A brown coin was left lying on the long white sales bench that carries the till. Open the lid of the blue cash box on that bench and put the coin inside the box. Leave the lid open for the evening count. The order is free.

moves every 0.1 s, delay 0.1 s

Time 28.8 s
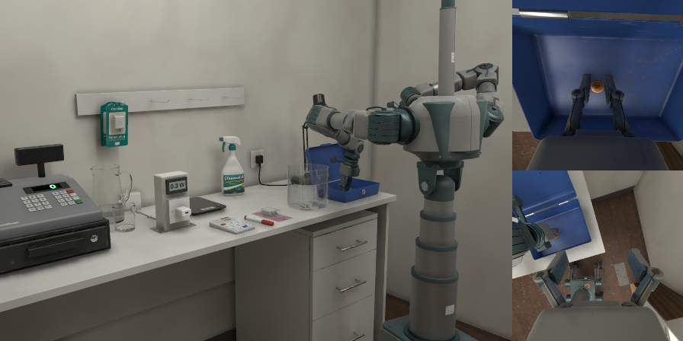C511 R652572817478587545590500543096e741505793 L602631815485597518575499566023e566543747

hold
L500502499499500500522
L500500499
L500492498
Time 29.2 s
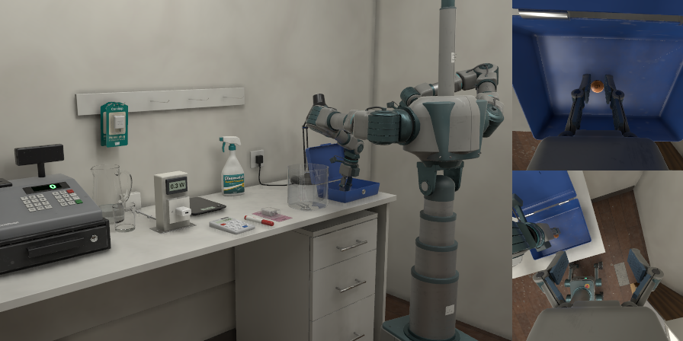C511 R652572817478587545590500543096e741505793 L602631815486598517575500566033e566543747

L501480497
L503464495e498477498
L505455492500500500525
L508450488
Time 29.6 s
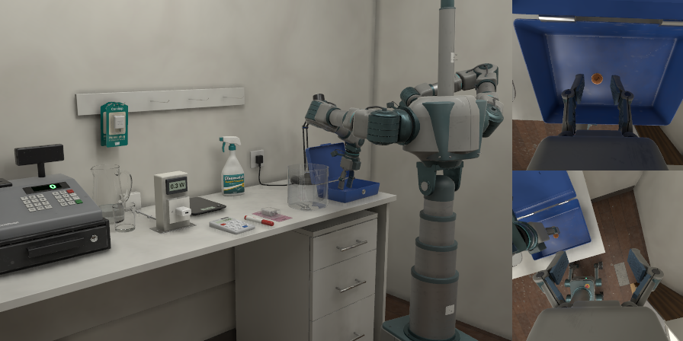C511 R652572818478587545590500543096e742505793 L603621814485597517576500566048e565538746

L512451483
L518455478e499471493
L522459474e503470494
L525464470e504475495
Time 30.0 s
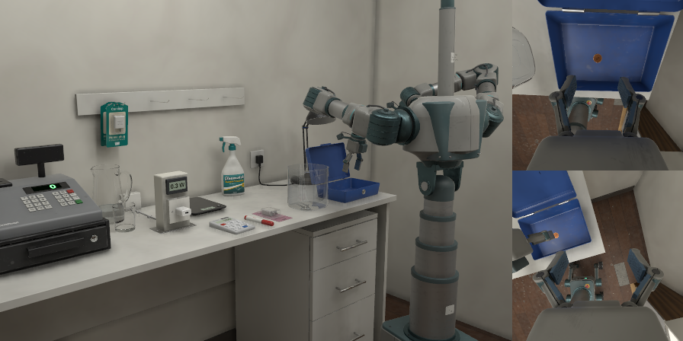C511 R652572818478587545590500543096e741505793 L610599805486597517576499566070e563521742

L525470470
L520478475
L514484482
L507491490
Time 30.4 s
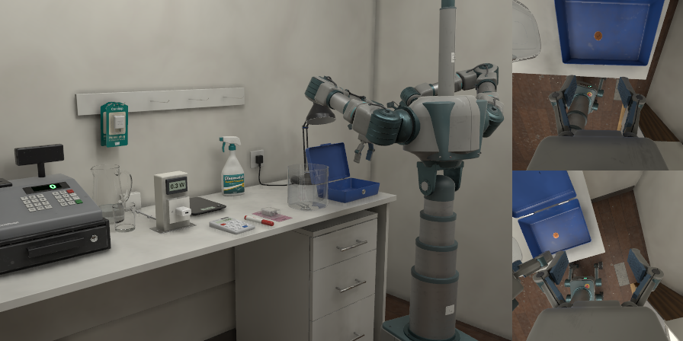C511 R652572817478587545590500543096e741505793 L619589795486597517575500566070e564514740

L502497496500500500500
L500499498
hold
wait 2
L500498499
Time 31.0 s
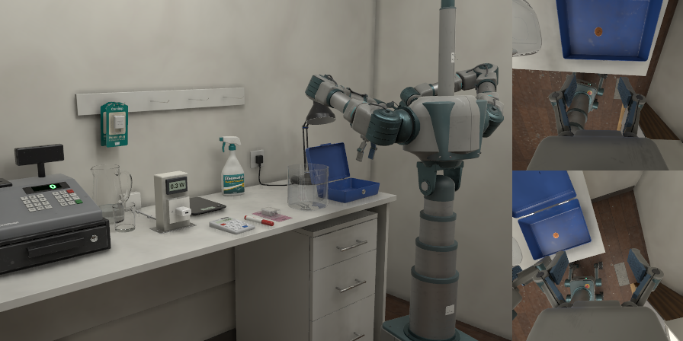C511 R652572817478587545590500543096e741505793 L620589794486597517575500566070e564514740

L501498499
hold
L500499499
hold
hold
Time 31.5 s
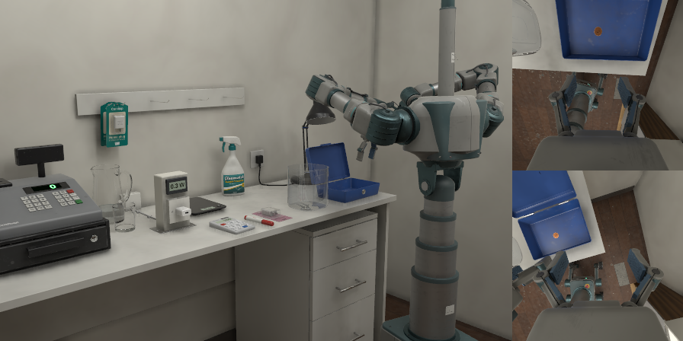C511 R652572817478587545590500543096e741505793 L620589795486597517575500566070e564514741

hold
hold
hold
hold
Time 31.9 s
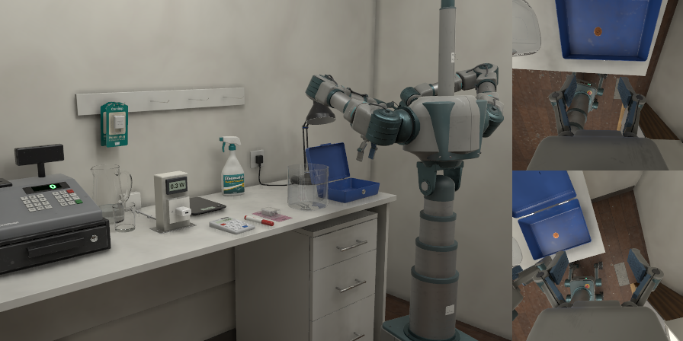C511 R652572817478587545590500543096e741505793 L620589795486597517575500566070e564514741

hold
hold
hold
hold
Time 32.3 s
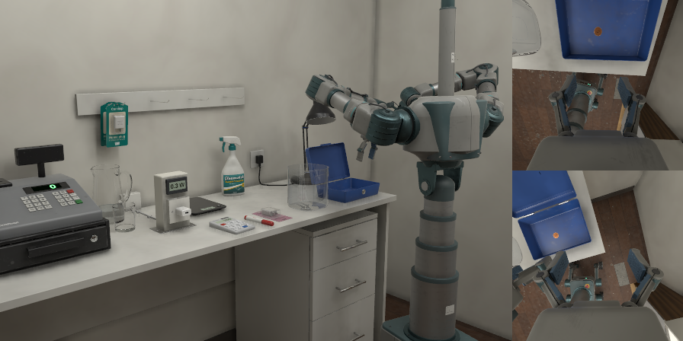C511 R652572817478587545590500543096e741505793 L620589795486597517575500566070e564514741

done
